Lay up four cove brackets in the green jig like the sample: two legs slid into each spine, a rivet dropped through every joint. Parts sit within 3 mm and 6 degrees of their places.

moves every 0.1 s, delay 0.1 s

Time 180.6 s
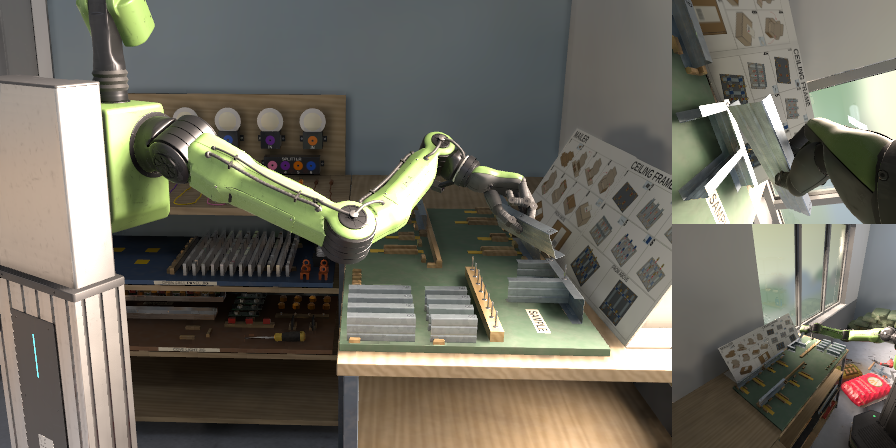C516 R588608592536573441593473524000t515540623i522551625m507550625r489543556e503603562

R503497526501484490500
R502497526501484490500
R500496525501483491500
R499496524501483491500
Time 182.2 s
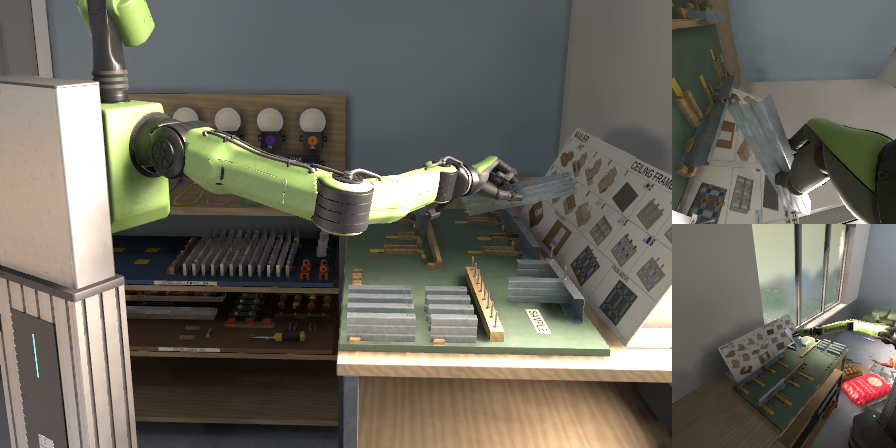C516 R594600624589545508515454588000t515540623i524551625m507551625r489543556e500584543

R504497495493486498500
R504497493492486498500
R504497491491487498500
R503499489491487498500
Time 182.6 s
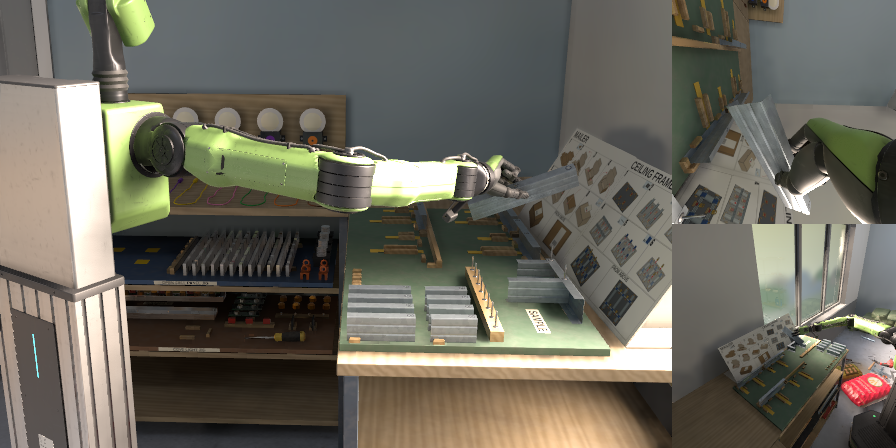C516 R596599622588543521495465593000t515540623i524551625m507551625r489543556e501575542

R502500487491487499500
R501500485490487499500
R499501484489487499500
R497503483489487500500
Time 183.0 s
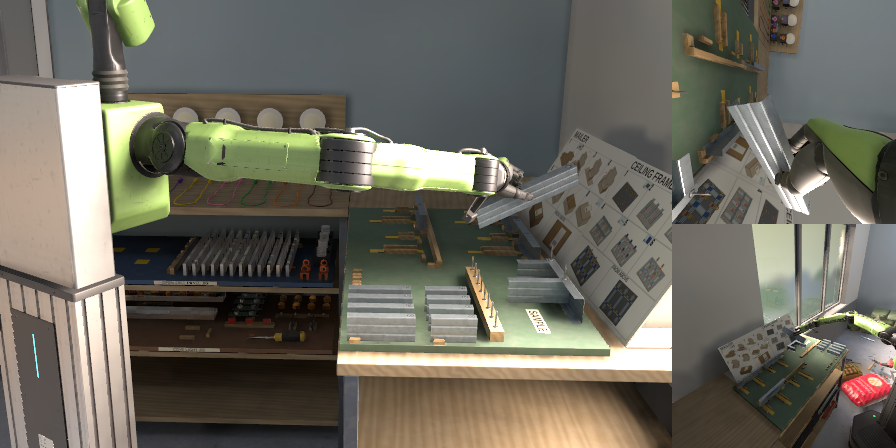C516 R596599617584545530478477595000t515540623i524551625m507551625r489543556e502567543

R496505482489487500500
R494507480489487500500
R492509479489487501500
R489511477489487502500
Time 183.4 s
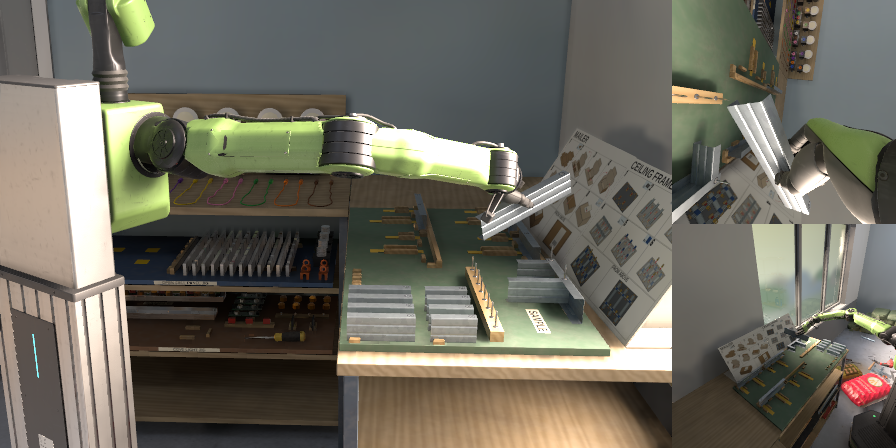C516 R594602608576551540457494590000t515540623i524551625m507551625r489543556e503561546

R487512476488486503500t502523490i497492497m498488493
R485514475488486503500
R484513476489486503500
R489509485494491503500
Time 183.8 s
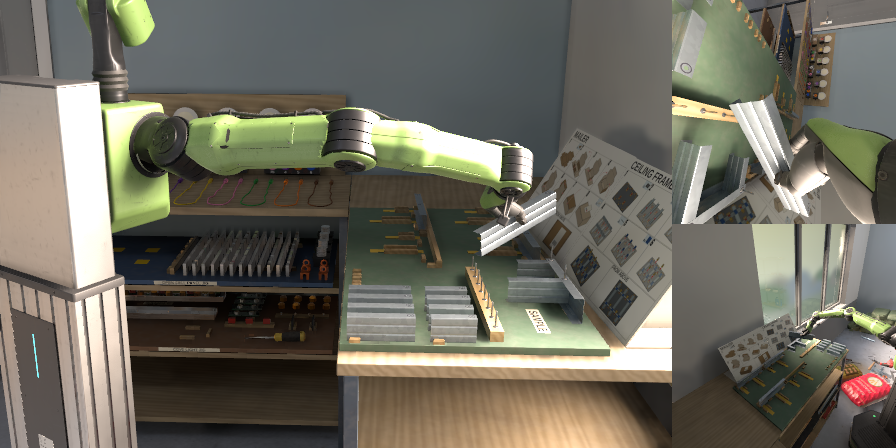C516 R588608598565561545439506579000t516540624i523552625m508550625r489543556e504559549

R495503495i499491496m496487493e501500502
R499500500499500500500
hold
R498502498499499501500
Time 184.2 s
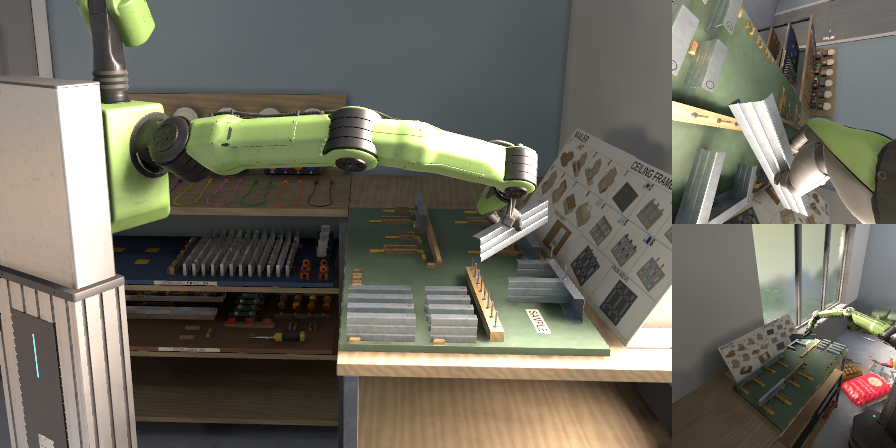C516 R586610595561564546435508575000t516540624i524551625m508550625r489543556e505559550

R491506488496494502500
R483511477492488504500i497493497m496487492
R477513471491485506500
R476511471492485507500
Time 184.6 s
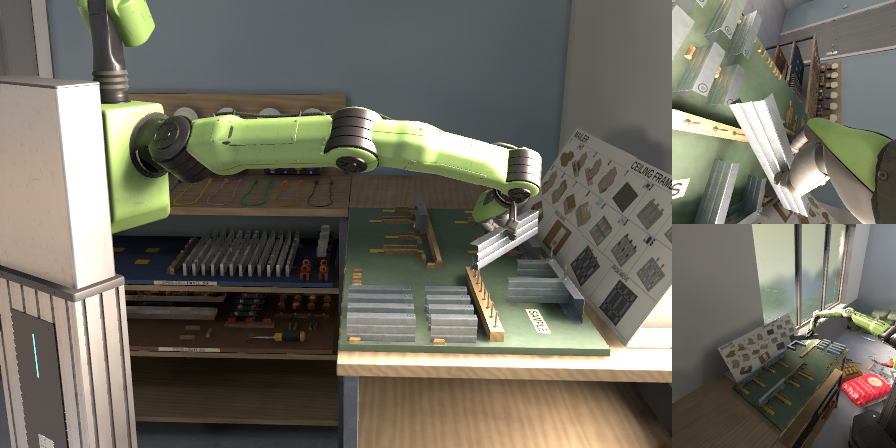C516 R580613589553570548426511566000t516540624i523552625m508550625r489543556e505559552

R479508476493488506500e502505506
R485505483495492504500i498491496
R491501492497496502500
hold
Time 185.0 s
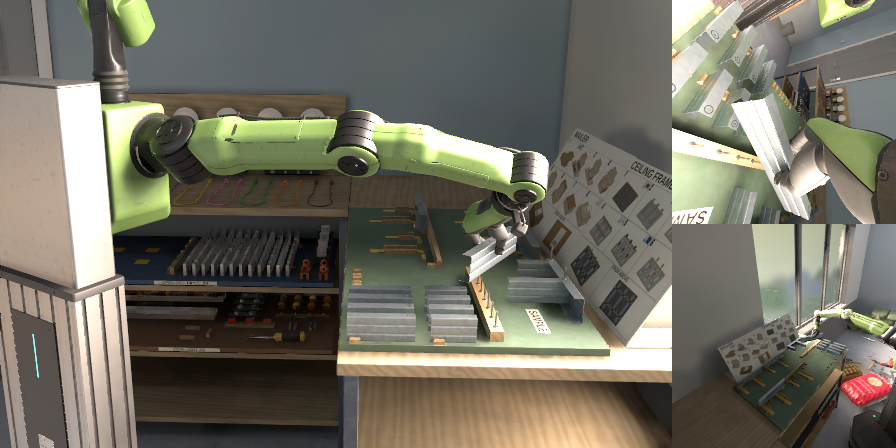C516 R572617579540578549416510553000t516540624i523552625m508550625r489543556e506561554

hold
R500499500500500500500
R499499500 B500500501
B500500508
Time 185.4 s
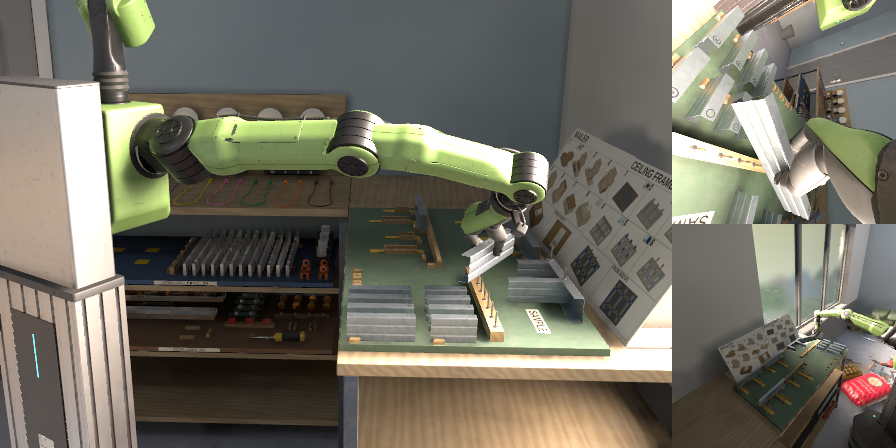C516 R572617579539578549416510553000t516540624i523552625m508550625r489543556e506561554

B500500521
R500500502 B500500537
R500500503 B500500550
R499499503 B500500561
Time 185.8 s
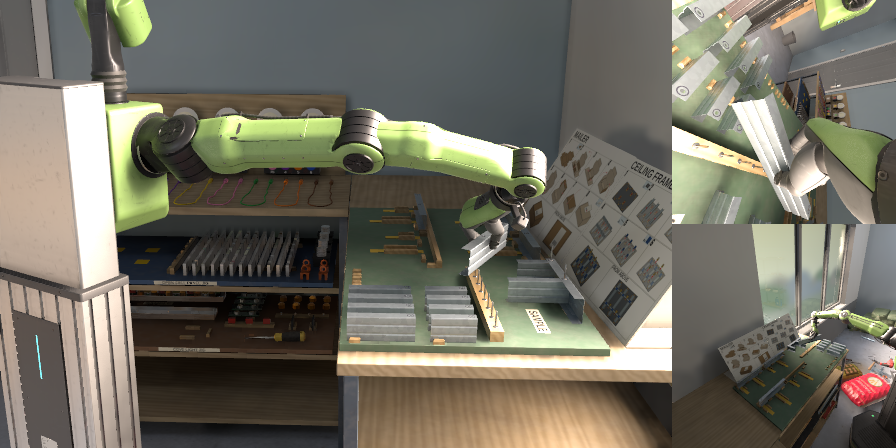C516 R572617594535578552412509546000t516540624i523552625m508550625r489543556e509561561

R499499502 B500500568
Ri499492497 B500500572
R499499501 B500500572
B500500569
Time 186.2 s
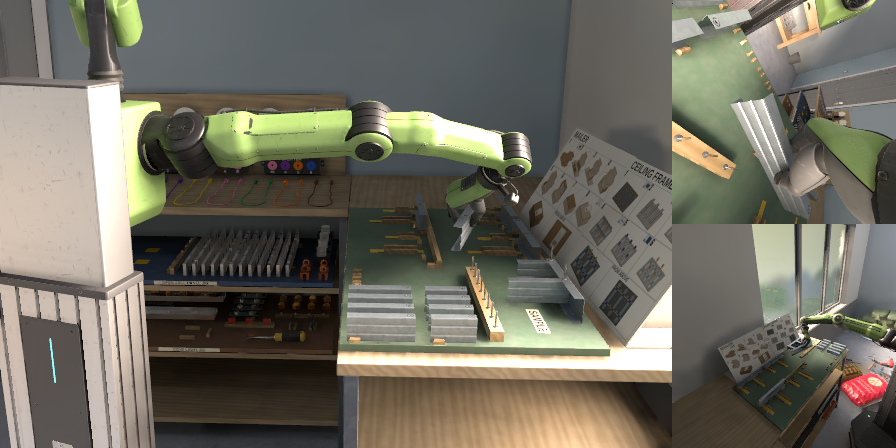C516 R570617628525578557405509529000t516540624i523552625m508550625r489543556e513561587

B500500563
B500500554
B500500542
R500500498i498493497 B500500528
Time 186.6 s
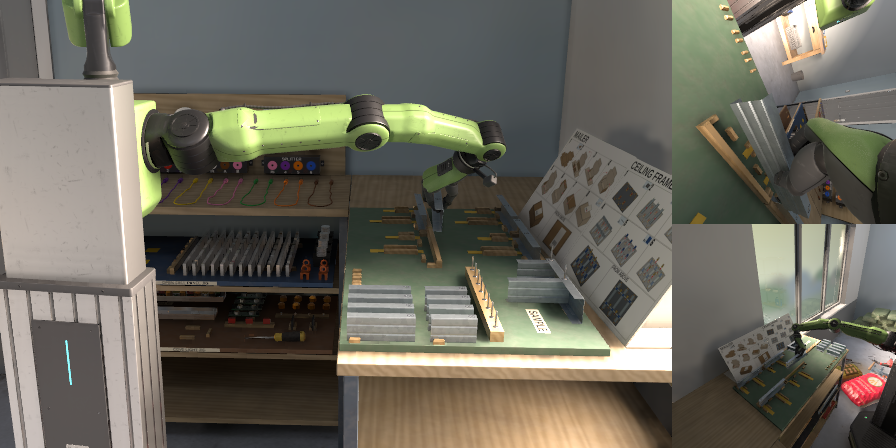C516 R559617666513578561401509509000t516540624i524552625m508550625r489543556e512561612

B500500513
R501499497
hold
hold
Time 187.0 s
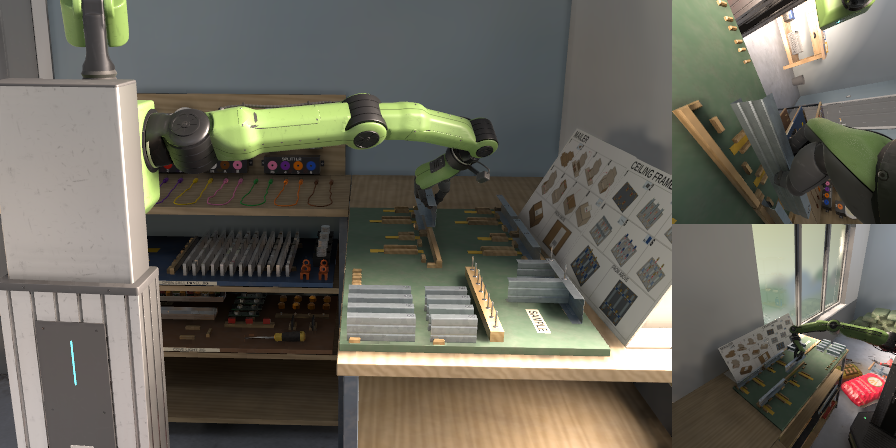C516 R556617673511578561401510505000t516540624i524552625m508550625r489543556e511561619

hold
hold
R500501500
R500507500e500507500
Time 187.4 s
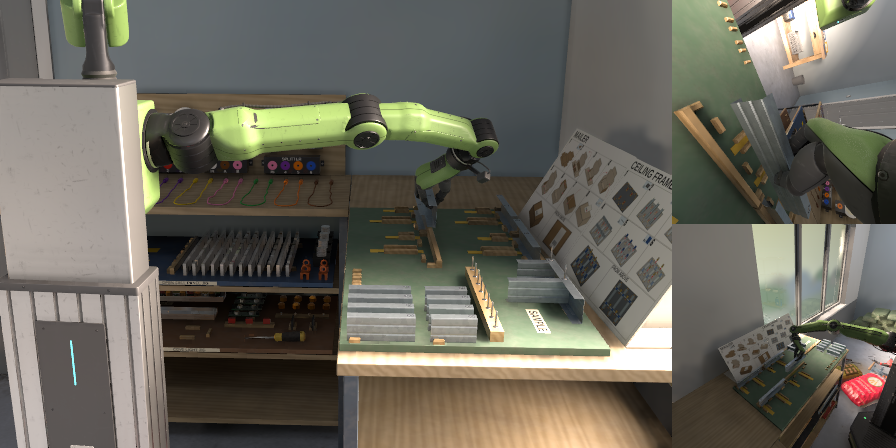C516 R556617672511578561401510506000t516540624i524552625m508550625r489543556e511561618

R499515500e500516500
R500521500e500521500
R500523500e500522500
R500521500e500521500
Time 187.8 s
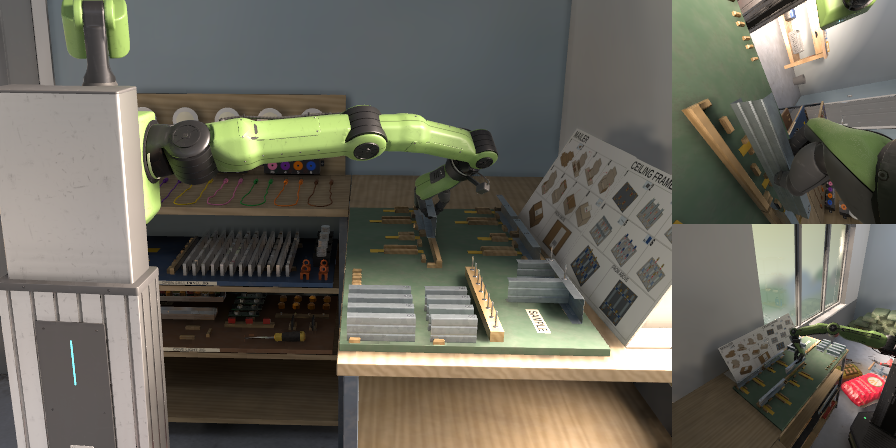C516 R556624672511578561401510506000t516540624i524552625m508550625r489543556e511567618

R500514500e500517501
hold
hold
hold
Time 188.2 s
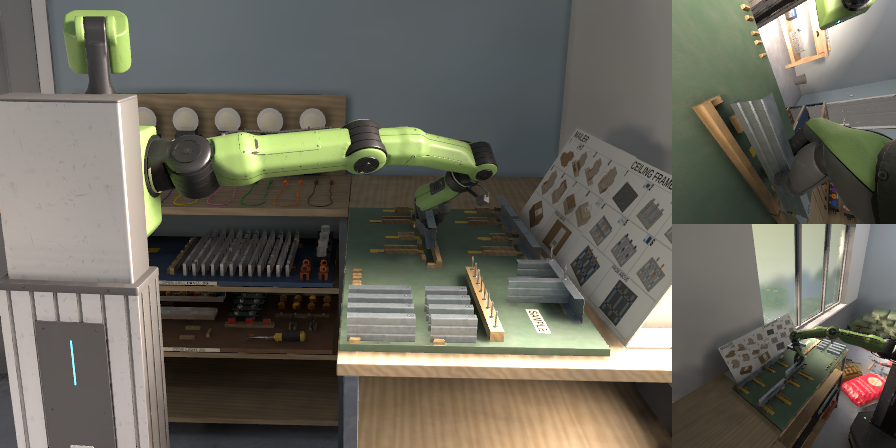C516 R557629672511578561401510506000t516540624i524552625m508550625r489543556e511574618

hold
hold
hold
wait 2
R497506500501498500500
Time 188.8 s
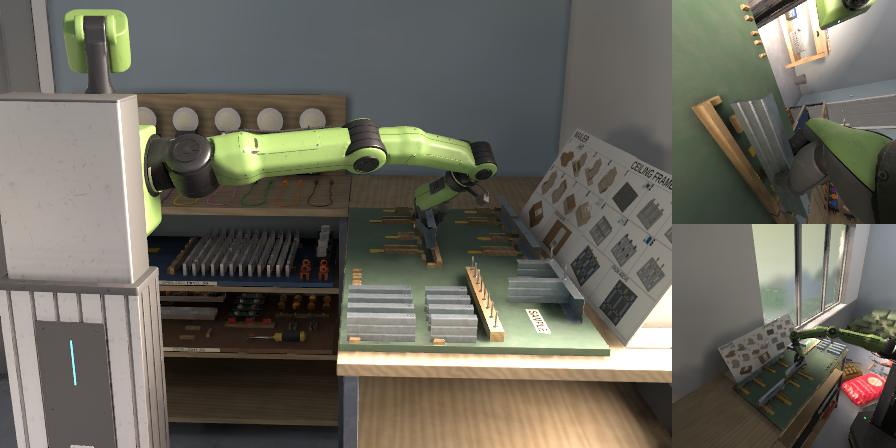C516 R557629672511578561401510506000t516540624i524552625m508550625r489543556e511574618

R495512500502497499500
R496513500
R498511499500499499500
R500509499500500498500
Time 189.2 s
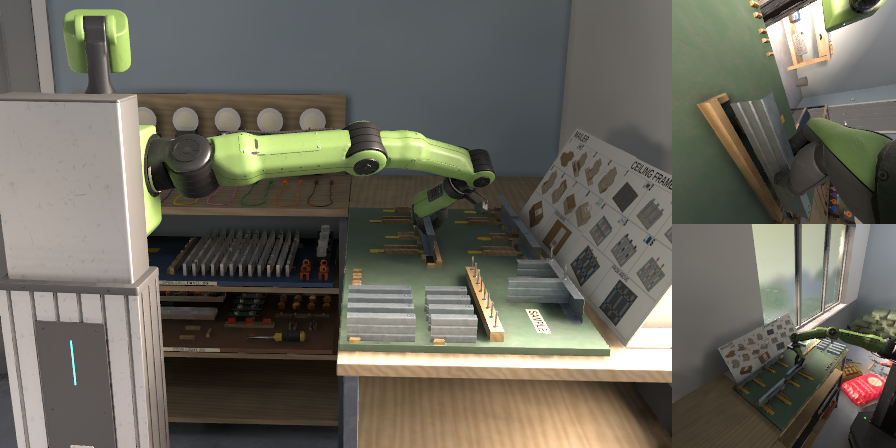C516 R555633672510577563401510503000t516540624i524552625m508550625r489543556e512575617

R502507500500500497500
R502507500
R500507500500500498500
R500507500
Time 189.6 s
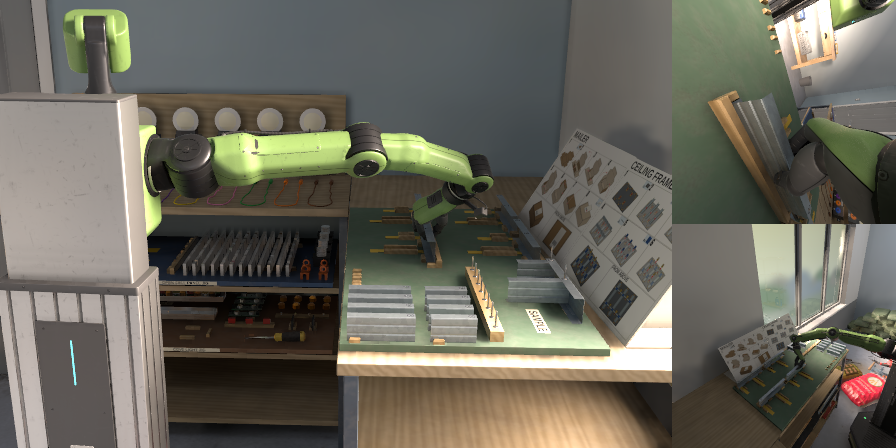C516 R556637672512577563401513503000t516540624i524552625m508550625r489543556e512576617

R499506500
R499505499
hold
hold
hold
